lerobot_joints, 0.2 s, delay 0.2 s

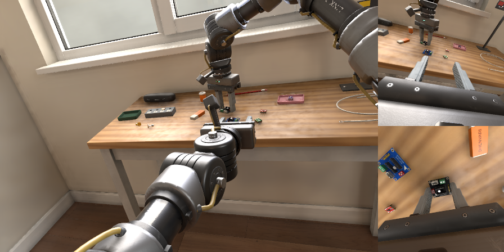R joints -35 135 0 85 -48 39 53, 477 -609 12, 0 0 -100, 88 -47 0, 41. L joints 88 -8 -96 96 -4 -13 -91, 395 -334 92, -1 -99 -17, -100 1 0, 56. Torso joints 457. Camera 276 243 386, 35 -83 -43, -93 -29 -20
{"right_j1.pos": -35.0, "right_j2.pos": 134.9, "right_j3.pos": 0.0, "right_j4.pos": 85.0, "right_j5.pos": -48.1, "right_j6.pos": 38.6, "right_j7.pos": 53.0, "right_grip.pos": 37, "left_j1.pos": 87.8, "left_j2.pos": -8.0, "left_j3.pos": -96.2, "left_j4.pos": 95.5, "left_j5.pos": -3.7, "left_j6.pos": -13.3, "left_j7.pos": -90.8, "left_grip.pos": 51, "t1.pos": 456.9}

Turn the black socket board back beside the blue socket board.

{"right_j1.pos": -34.9, "right_j2.pos": 134.9, "right_j3.pos": -0.1, "right_j4.pos": 84.9, "right_j5.pos": -48.1, "right_j6.pos": 38.8, "right_j7.pos": 52.9, "right_grip.pos": 49, "left_j1.pos": 87.8, "left_j2.pos": -8.0, "left_j3.pos": -96.2, "left_j4.pos": 95.5, "left_j5.pos": -3.7, "left_j6.pos": -13.3, "left_j7.pos": -90.8, "left_grip.pos": 51, "t1.pos": 456.9}
